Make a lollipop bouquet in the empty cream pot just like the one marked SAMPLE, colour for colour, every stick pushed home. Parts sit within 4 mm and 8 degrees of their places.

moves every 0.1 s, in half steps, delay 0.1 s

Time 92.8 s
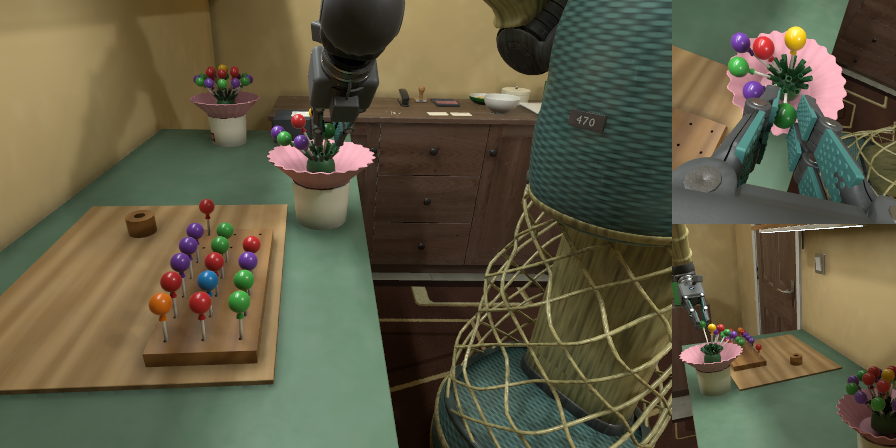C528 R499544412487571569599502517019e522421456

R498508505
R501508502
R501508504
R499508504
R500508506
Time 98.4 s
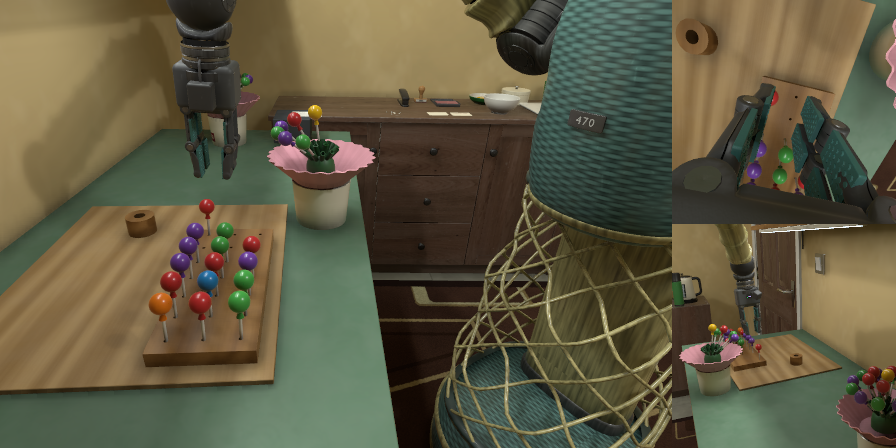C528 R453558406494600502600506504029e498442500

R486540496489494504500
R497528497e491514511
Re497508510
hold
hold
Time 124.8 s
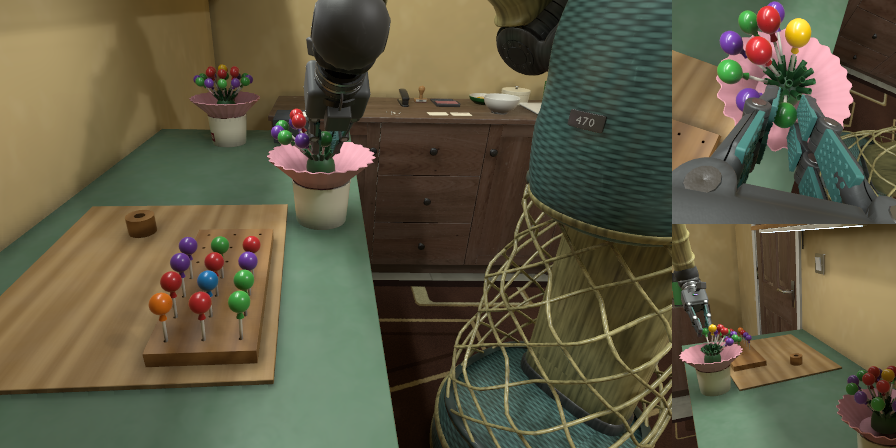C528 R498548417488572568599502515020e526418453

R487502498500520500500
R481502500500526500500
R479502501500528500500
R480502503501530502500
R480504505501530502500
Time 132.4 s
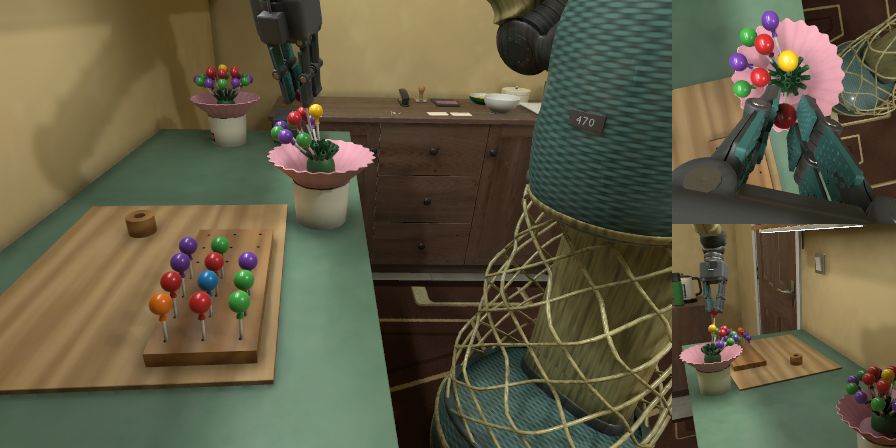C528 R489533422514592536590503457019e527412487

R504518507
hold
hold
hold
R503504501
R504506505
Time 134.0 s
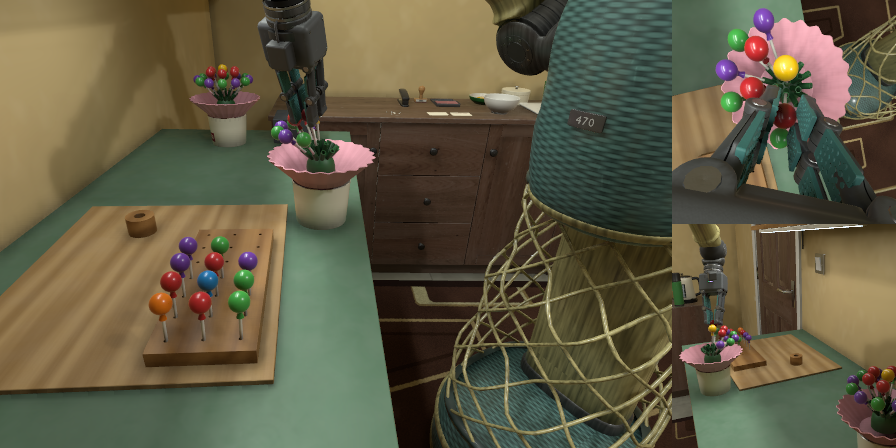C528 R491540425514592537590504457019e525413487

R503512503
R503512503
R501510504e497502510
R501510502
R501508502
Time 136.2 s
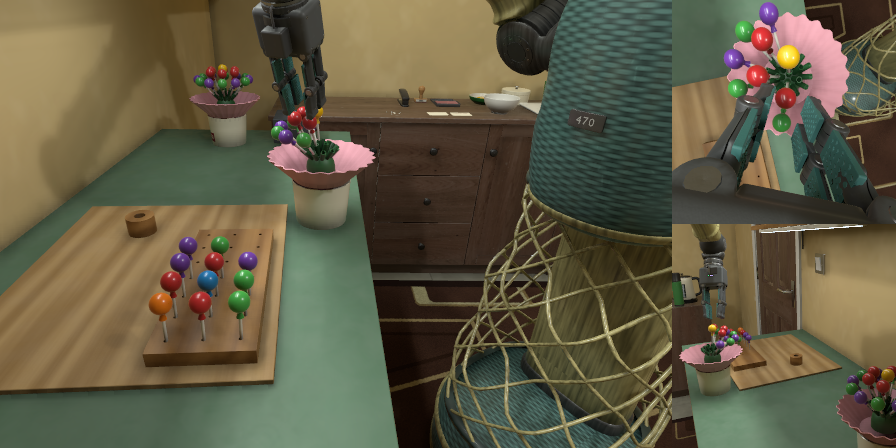C528 R488535418511594533592503461029e525413485

R478536417483480506500e471524472
R477544408479476505500
R477548408477474506500
R479548408477476508500
R479548406477476508500
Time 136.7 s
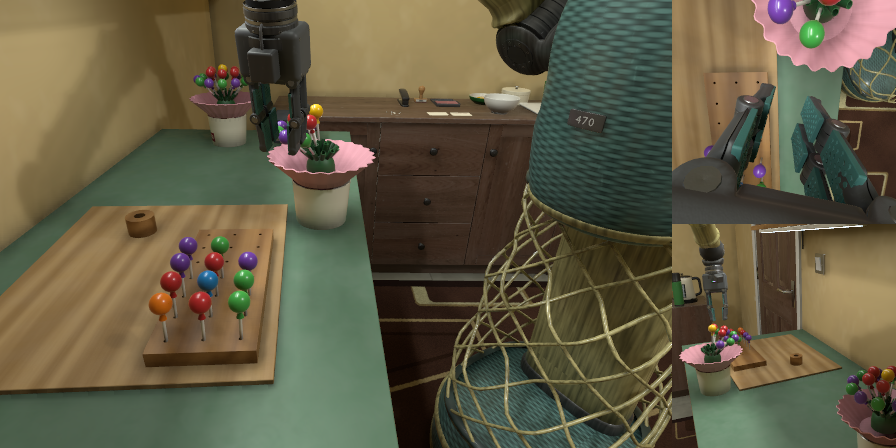C528 R482545394501598518598503481029e517421475

R479548406477474506500
R477548408477474506500e465542472
R477548413479476507500e468542473
R482552422481480506500
R487552437483484506500
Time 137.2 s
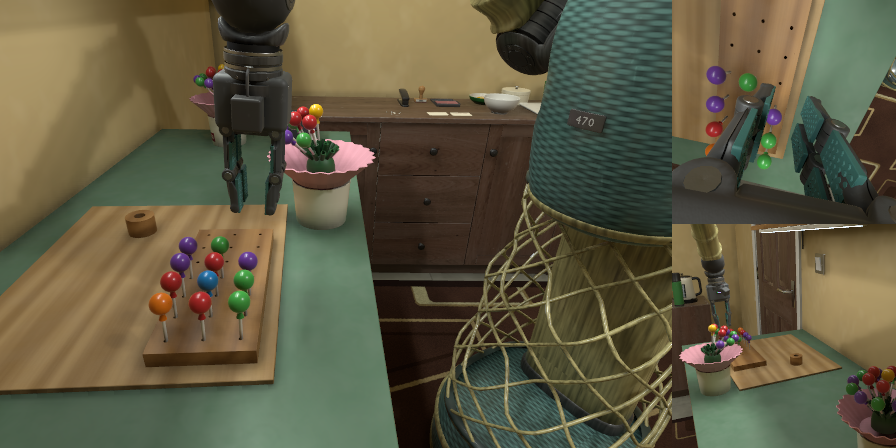C528 R476558370494600499600506502029e508433464

R494546464489490504500
R498536488
R499520498
hold
hold
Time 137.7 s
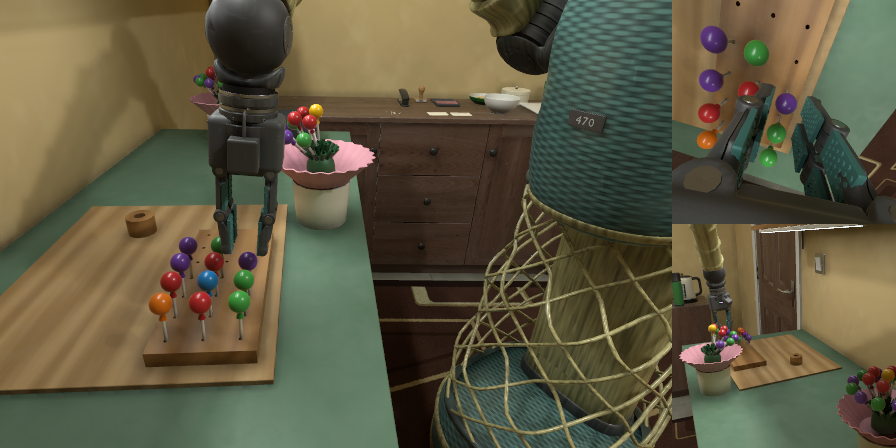C528 R475565365492600494599508506029e506437460

hold
R500510500
R500520500
R502526499
R502526499
R500522500
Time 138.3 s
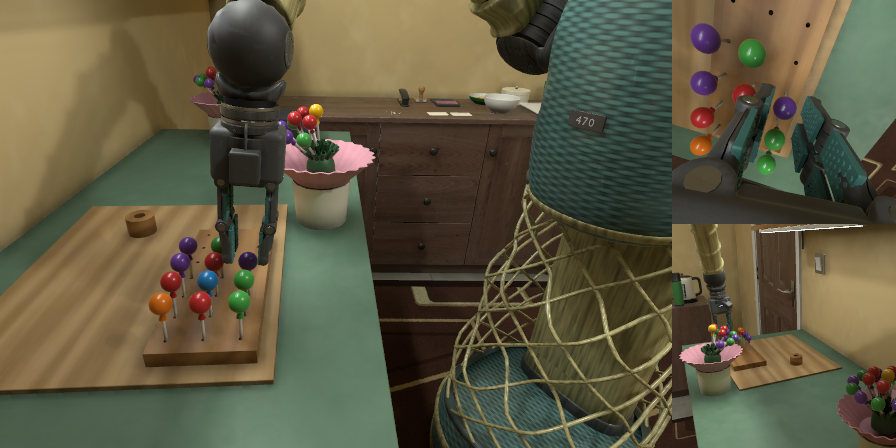C528 R475570365492600494599508506029e505439458

R500518500
R500512500
hold
hold
R502502499499500498483
hold
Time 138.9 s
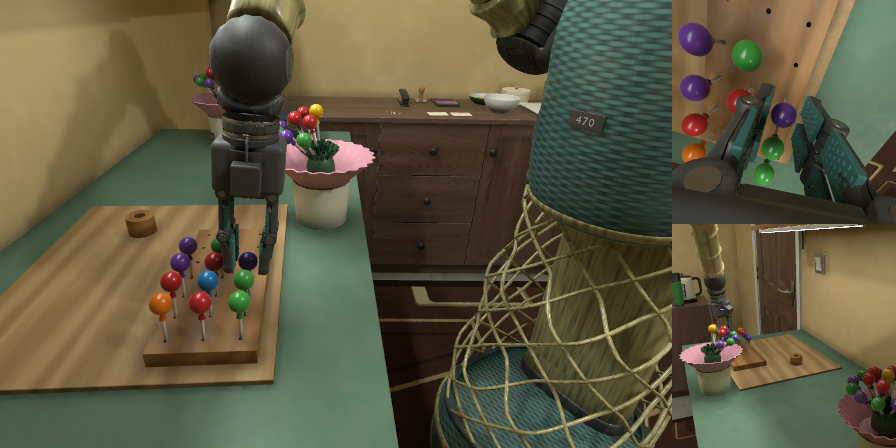C528 R475572366492600494599508506029e504440458

hold
hold
R500500500
R500488500501500502492
R501470502e507482521
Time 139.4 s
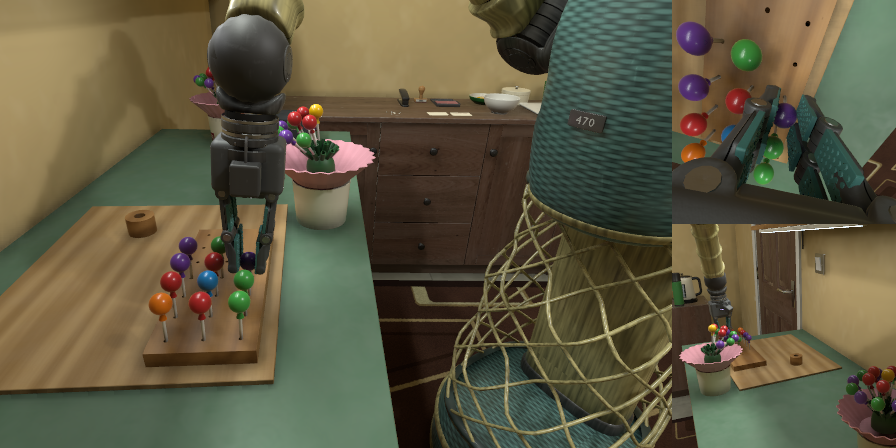C528 R475571366493600494600508506019e504439458

R504448507503500501500
R510436518506498500500
R522438535517498501500
R534450552530496502500
R541460560537496502500
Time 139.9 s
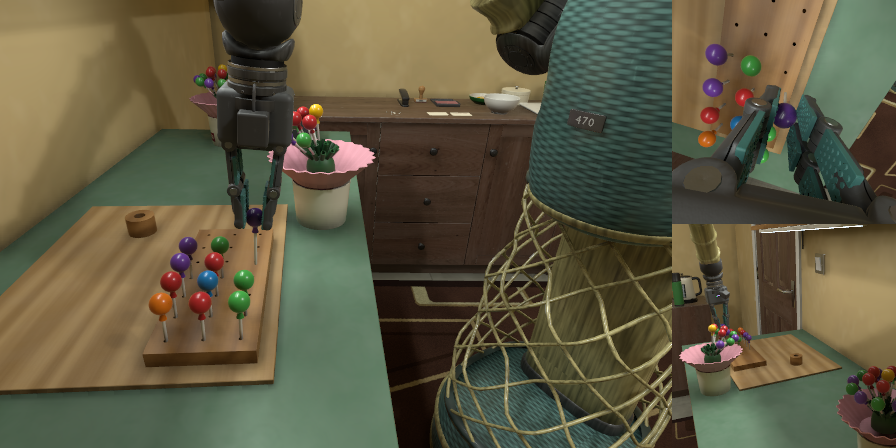C528 R479556373491599505599508509019e511429462

R542464562539496502500e546458486
R542466566539496502500e545462485
R540466567539498502500e549462481
R541466564539498504500e550464479
R542466562539496504500e549466477
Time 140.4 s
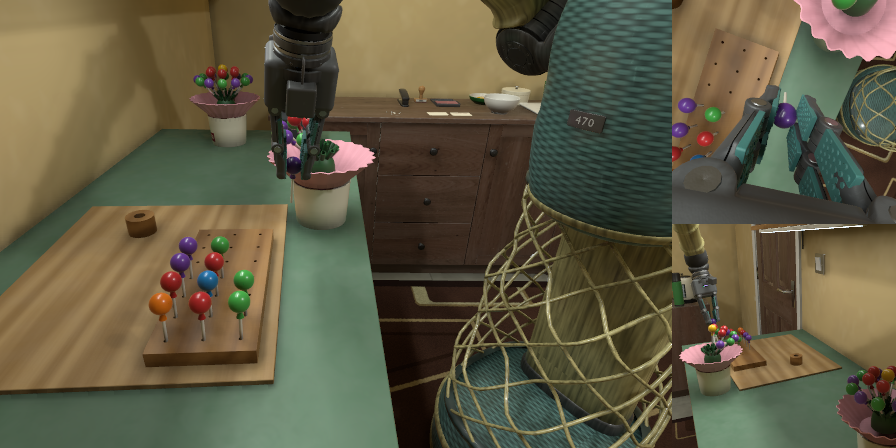C528 R490546391488592538599507515019e524419458

R543466564539496502500
R539468565537496502500
R533480565534496501500
R527494561528498501500
R514510546517500501500e509494497
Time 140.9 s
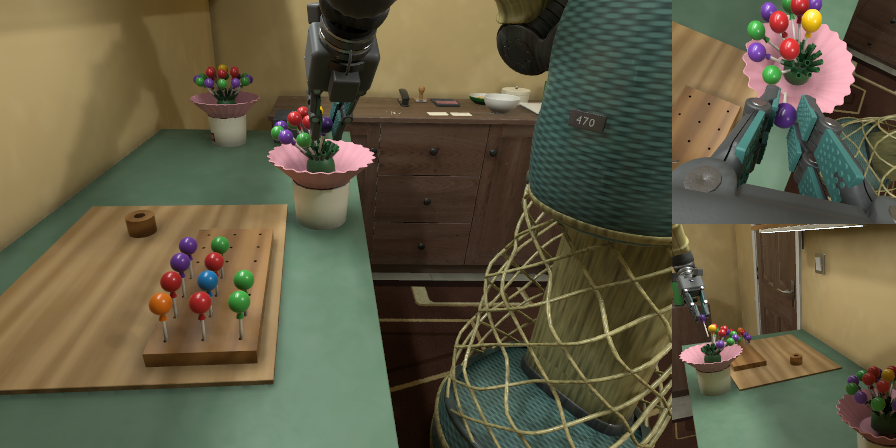C528 R500539409484575564598504520019e535412453

R502522531
R499518515
hold
hold
R502502499
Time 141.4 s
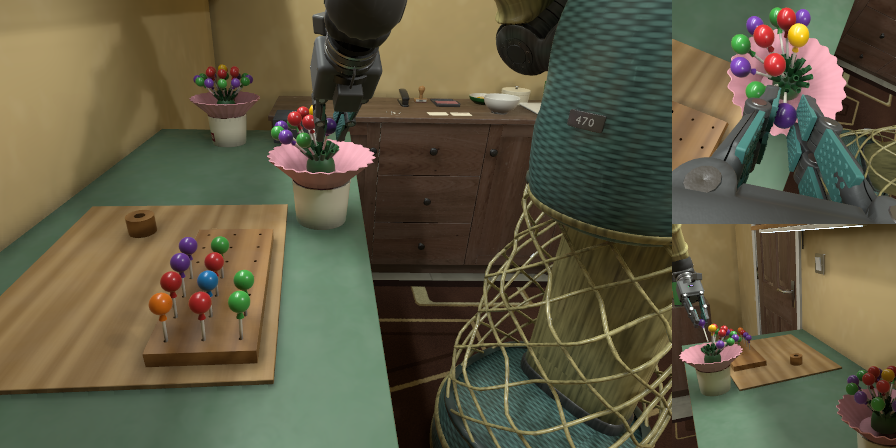C528 R500541412484574565598503520019e534413453

hold
R498504501
hold
R500502500
hold
hold
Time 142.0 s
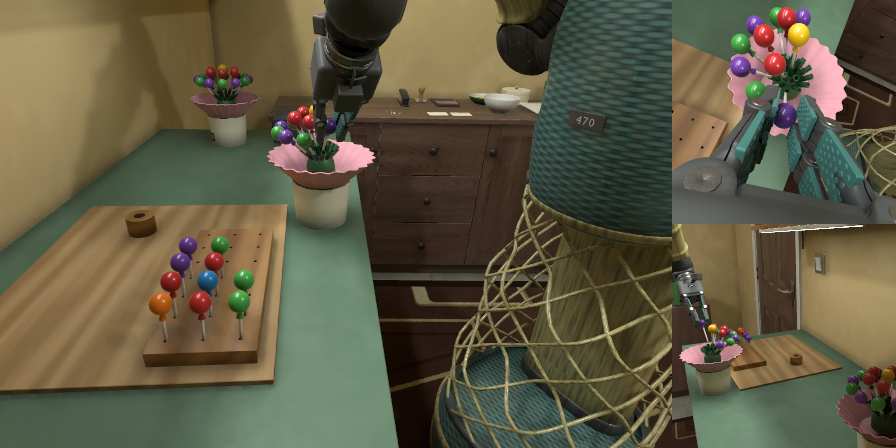C528 R500542412485574565598503520019e533413453

R501504502
R502506506
R501508508
R500508506
R499508504
R501508504
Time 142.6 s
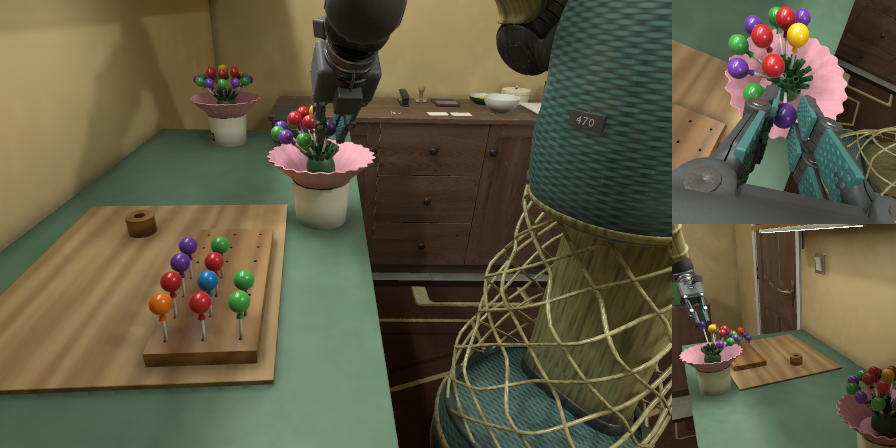C528 R500543414485574565598503520019e533414453

R501508504
R500510506
R498510507
R498510507
R498510507
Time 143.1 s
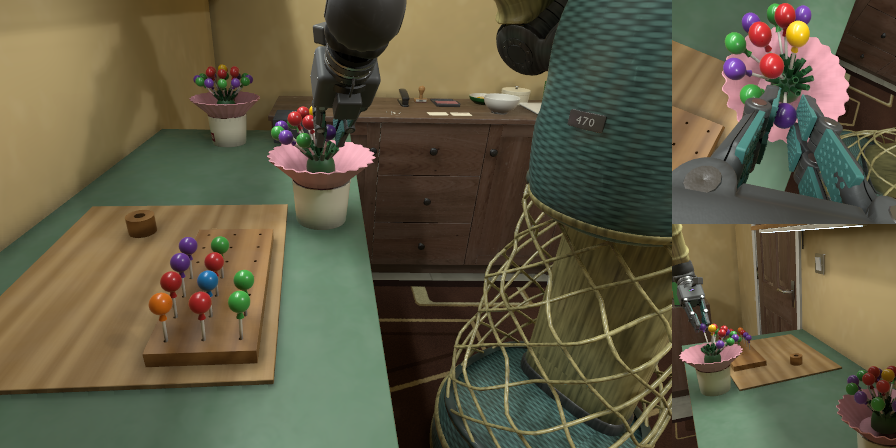C528 R500545415485574565598503520019e532414453

R500510506
R500510506
R498510507
R498510507
R500508506
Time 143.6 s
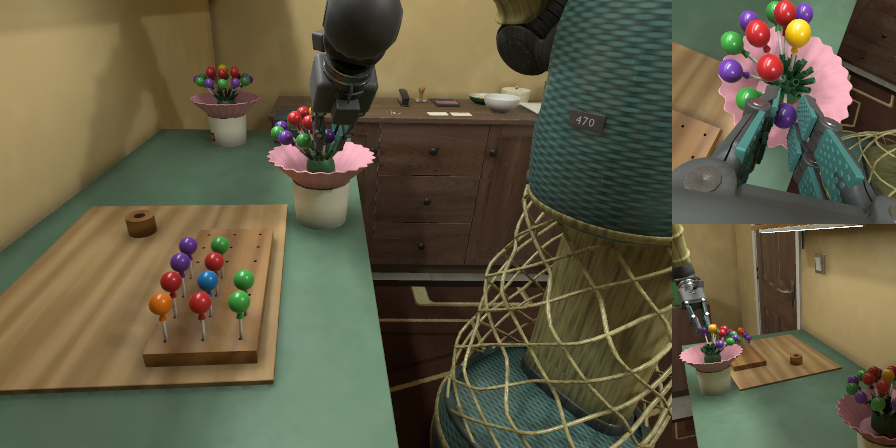C528 R499548417485574565598503520019e531415453

R500508506
R499508504
R500502500
hold
hold
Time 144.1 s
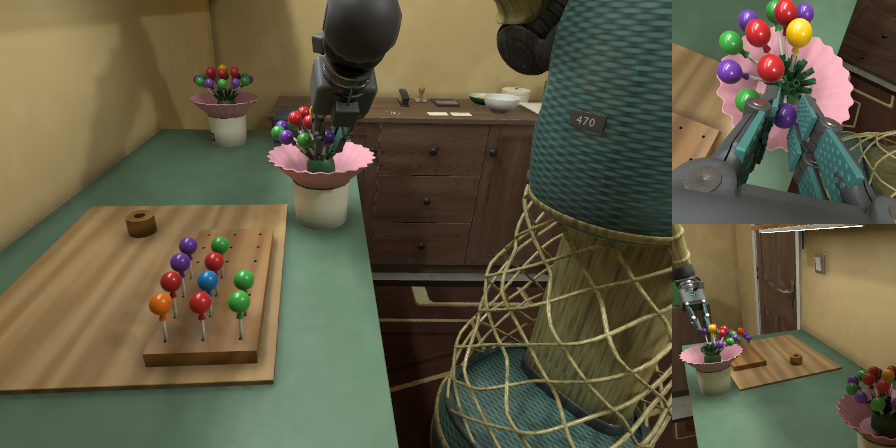C528 R499548418485574565598503520019e531415453

hold
hold
hold
R493502498500510500500
R487502498501522502500
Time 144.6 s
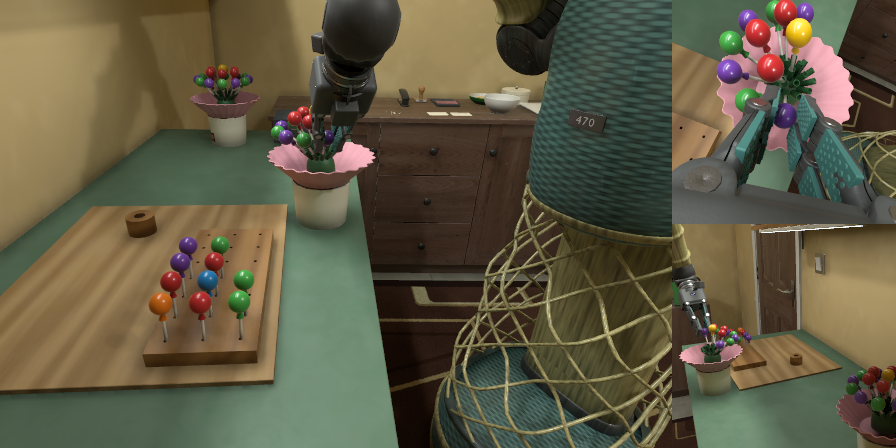C528 R499548418486574565598503517019e531415453

R478504499500532500500
R477504500500534500500
R475504502500534500500
R476502504501534502500e476514510
R477504506501536502500
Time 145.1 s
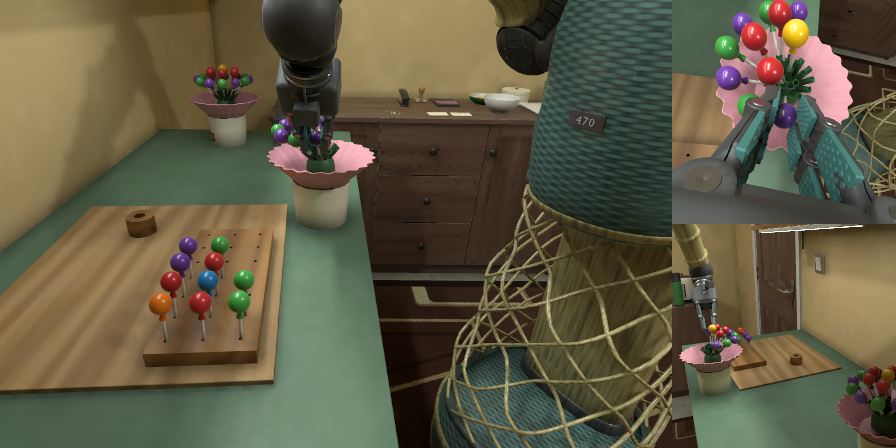C528 R493548417508574567599503485019e524420453

R475504508501536502500
R479502507500532500500
R484502508500524500500
R491502505501514502500
hold
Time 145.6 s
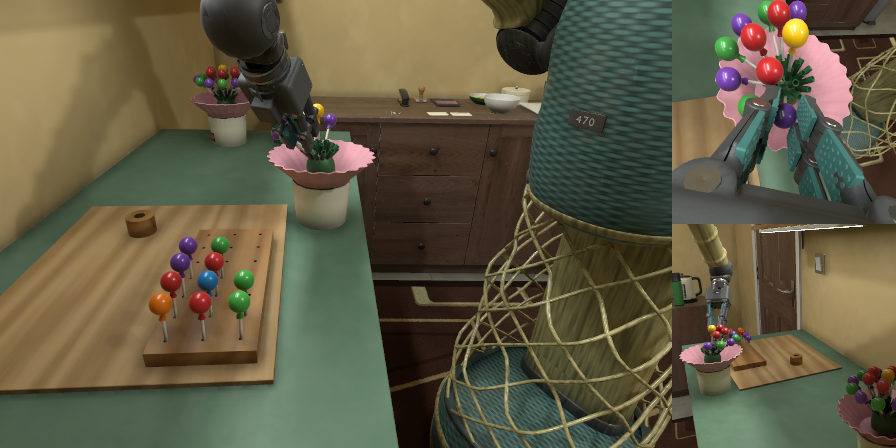C528 R488548419525574562592503460019e520423455

hold
hold
hold
hold
hold
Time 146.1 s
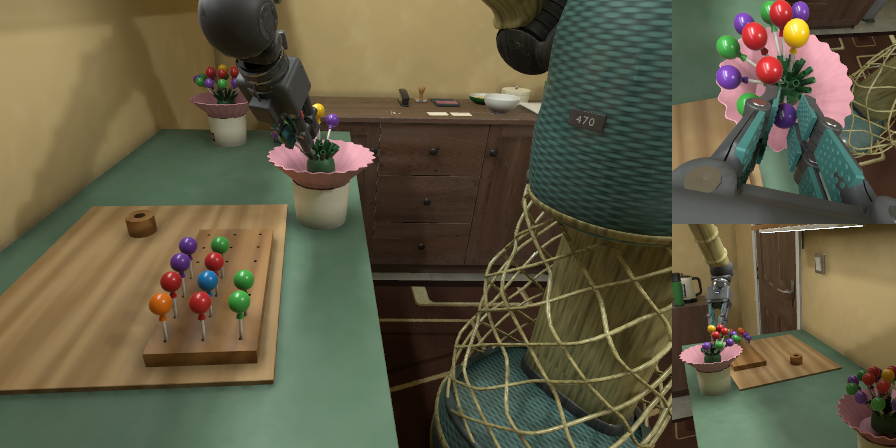C528 R488548419525574562592503460019e520423455

hold
R503502501500500500510
hold
R500502500
hold
R498496494
R495486487
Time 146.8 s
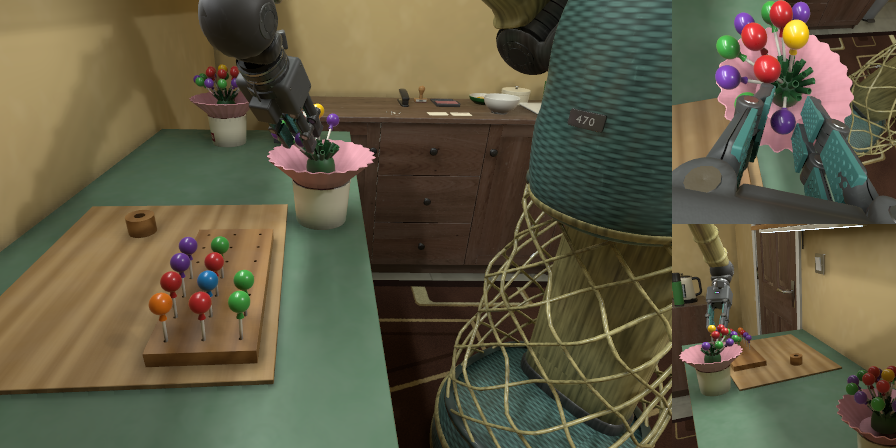C528 R488548419525574562592503460029e520423455

R489476474498498501500
R481468456492496503500
R473476446484492503500
R471496446479486505500e496498518
R471512451473482507500
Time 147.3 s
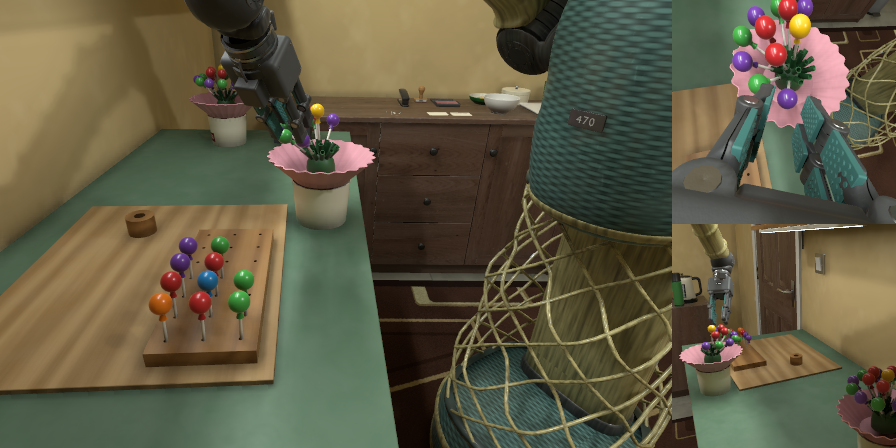C528 R483541408520579557593502464029e520423455

R471518453471482508500
R473520452470480506500
R473520452468480507500
R471522453469482508500
R472522455469482508500
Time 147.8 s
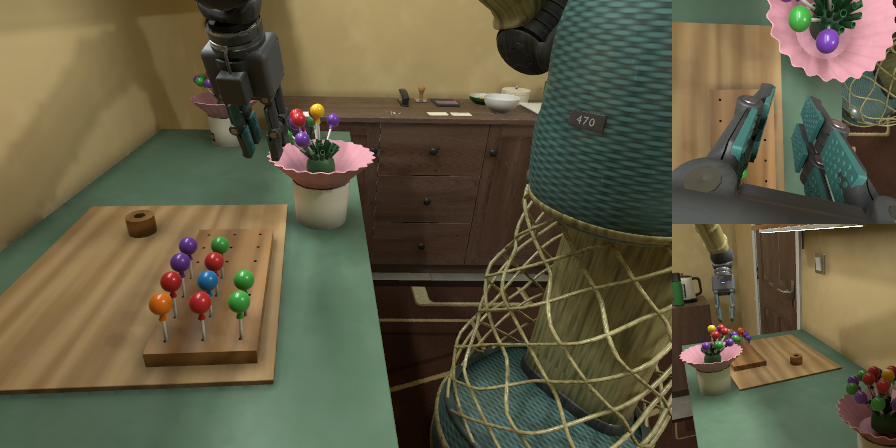C528 R474546394505594534598501482029e517424461

R474522454468480507500
R473520452468480507500e477514537
R473524452469482508500e474518534
R473532452469482508500
R477546457473482507500
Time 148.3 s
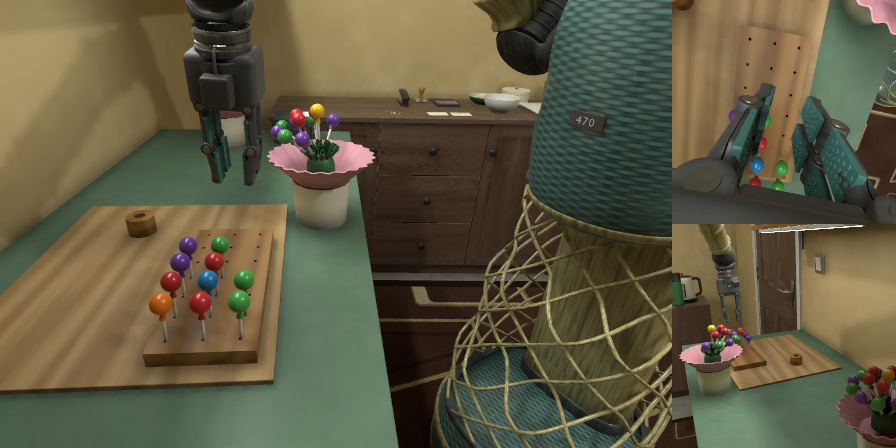C528 R467551382496599510600505497029e510429468

R480564465477486506500
R485566475482490504500
R494552487490494501500
R499530496
R503514501
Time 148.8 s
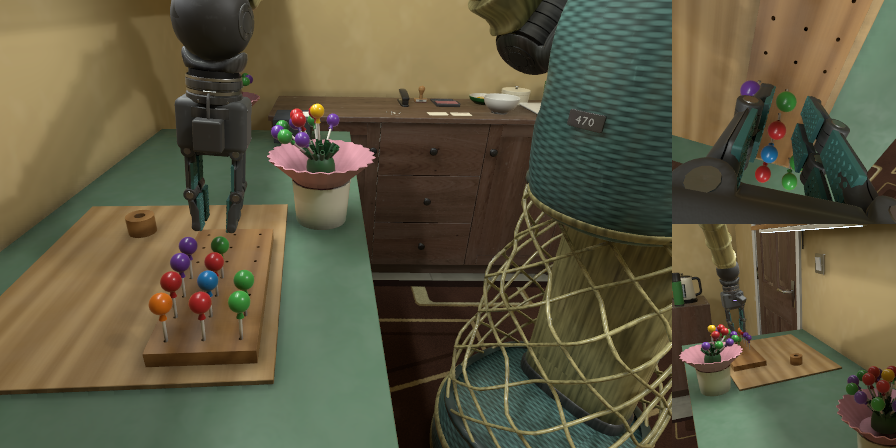C528 R463564375493600494600508506029e504437467

hold
R500502500
hold
hold
R500510500
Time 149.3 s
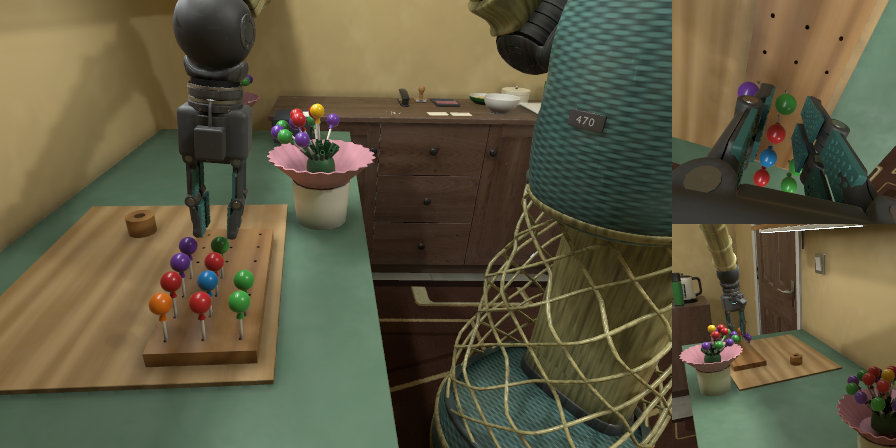C528 R463565375492600494599508506029e504437467

R500518500
R499524498
R499526498
R500524500
R500518500
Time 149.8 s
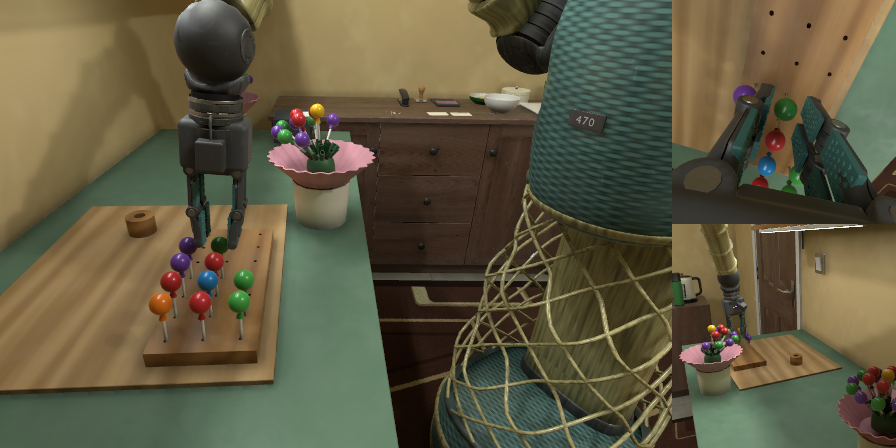C528 R463570375492600494599508506029e503439464

R502510499
hold
hold
R500502500500500500482
hold
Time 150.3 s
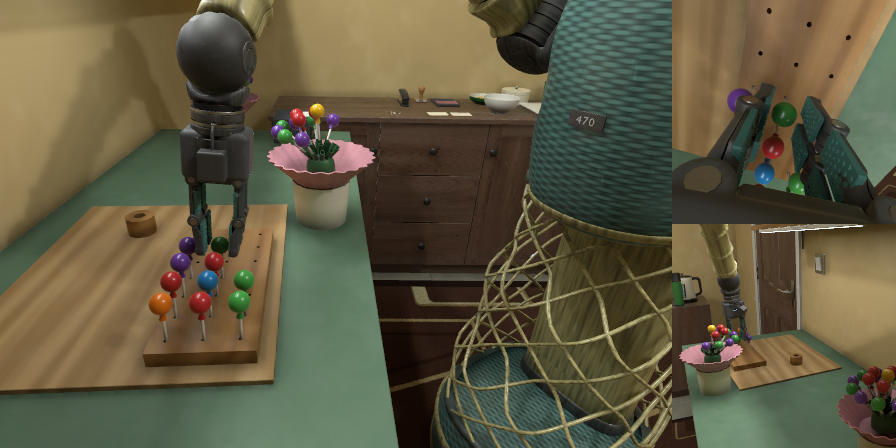C528 R463572375492600494599508506029e502440464

hold
hold
R500500500e501496508
R501488502e505492513
R503472501e510482518
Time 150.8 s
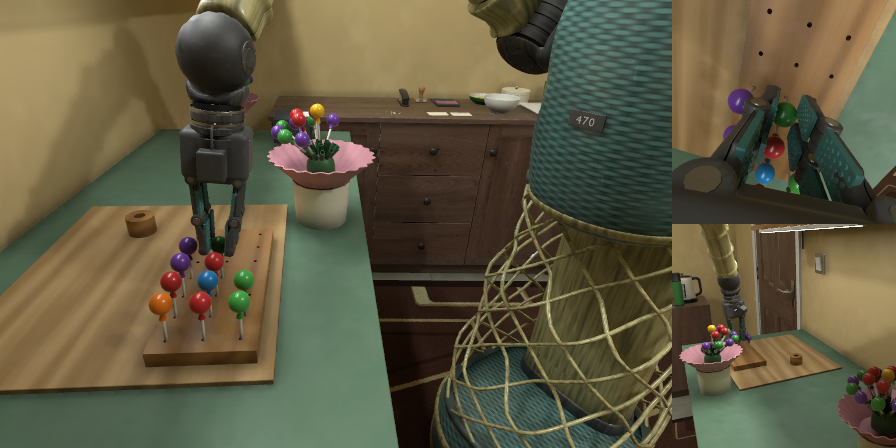C528 R463571375492600494599508506020e502439465

R508450506503500501500e518470521
R515436512507500502500
R531440528517500501500
R546450541530500500500
R554458547536498500500
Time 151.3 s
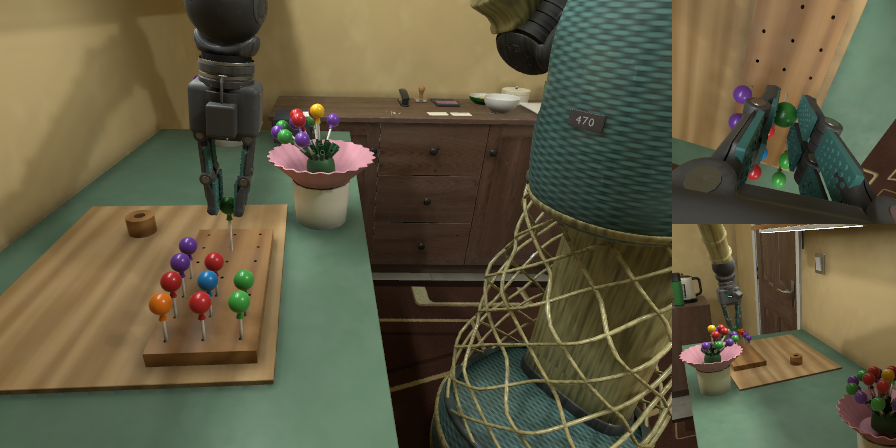C528 R469556381491599505599508507020e511428467

R558462548538498500500e554454471
R557464548539500502500e553460469
R557466550539500502500
R557466548539498502500
R558466548538498500500
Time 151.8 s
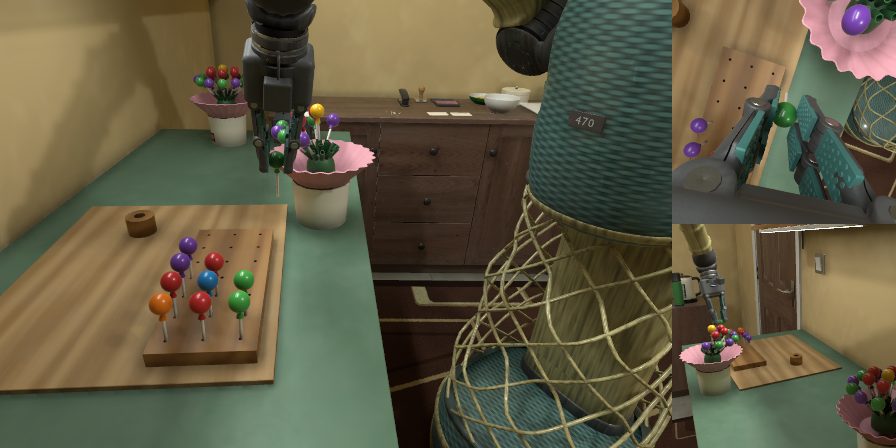C528 R486545396489591541599507512020e526418458

R559466550538500500500
R555468551538500500500e550474468
R547480552534500501500e538482474
R536496549528500501500
R520512540
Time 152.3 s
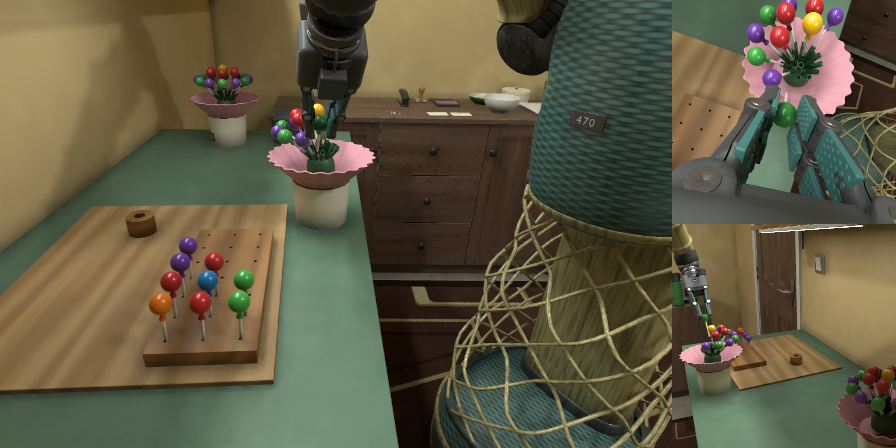C528 R498539409488576564599504514020e537412450

R505522526506500500500
R501518515
R499508504
hold
hold
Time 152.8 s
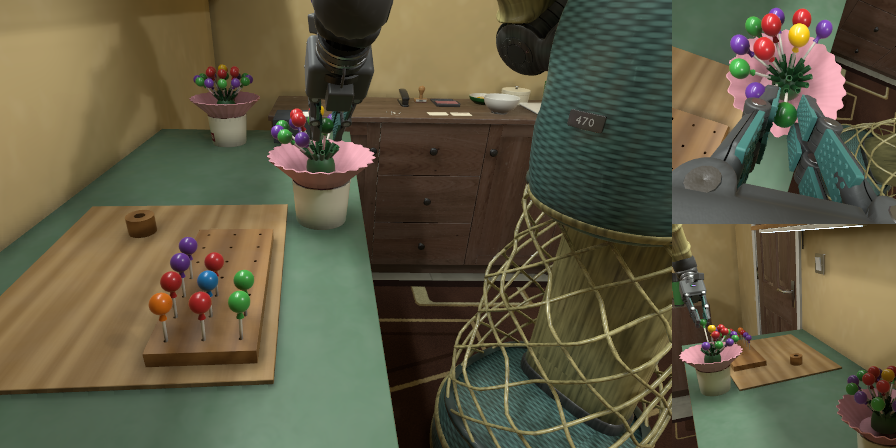C528 R499542412488574566599503514020e537412449

hold
R499504504
R498506507
R499508509
R500508506
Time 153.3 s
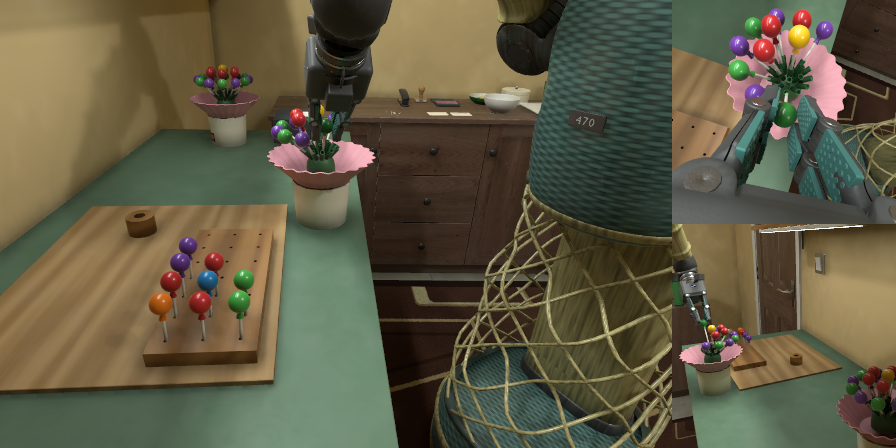C528 R499542413488575566599503514020e536412450

R501508504
R501508502
R501510504
R500510506
R498510507
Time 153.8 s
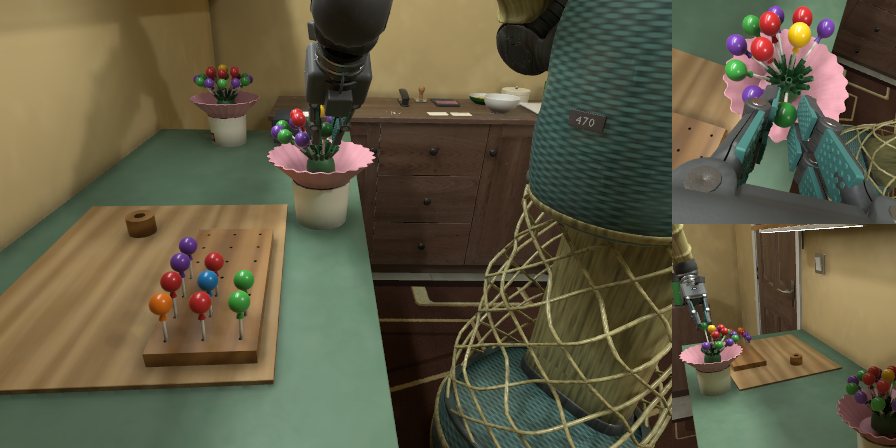C528 R499544415488574566599503514020e536413450

R498510507
R500510506
R500510506
R501508508
R499508509
